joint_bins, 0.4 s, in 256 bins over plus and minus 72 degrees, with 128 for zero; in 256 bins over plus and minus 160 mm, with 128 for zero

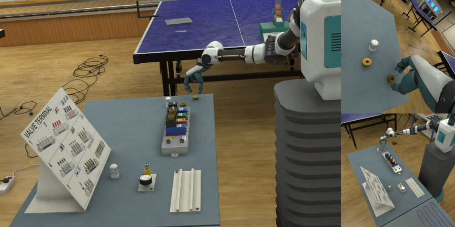R joints 16 52 62 44 -49 11, 445 -677 46, 1 0 -100, 86 -50 1, 38, tips 15 21 125, 23 74 125, 6 74 126, -10 40 66, -21 39 59. Torso joints 372. Base. Camera 370 1517 795, 8 -93 -36, -99 -6 -9

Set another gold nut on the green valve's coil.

130 124 121 126 133 124 102 128 128 128 128 128 128 128 128 128 128 128 128 128 128 128 128 128 128 128
